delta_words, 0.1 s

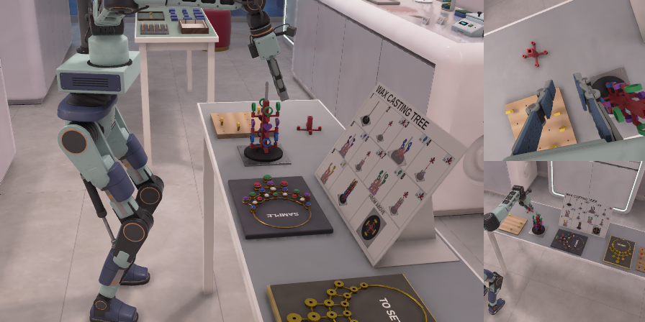R 134 495 1528, 36 93 4, 10 0 -99, 38. Base. Camera 658, 1 43 90, 100 -3 0

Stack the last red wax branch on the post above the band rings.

R right 26 down 25 away 33 cw 2 tipright 2 open 3 B500500500
